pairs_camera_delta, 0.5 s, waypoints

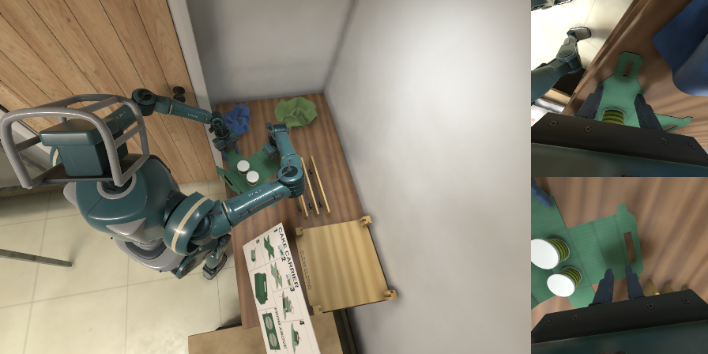R 39 -104 1252, -8 37 92, 78 -55 29, 21. L -168 -109 1317, 22 69 69, 79 -54 28, 56. Base. Camera 1179, 4 -41 -91

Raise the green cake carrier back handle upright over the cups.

R: position x=+32 y=-9 z=+53 rotation rx=-2.4 ry=+2.2 rz=-1.4 | L: position x=-1 y=+1 z=+3 rotation rx=-0.1 ry=-0.4 rz=+0.1 grip=+1 | base forward=+0 left=+0 turn_left=+0.0
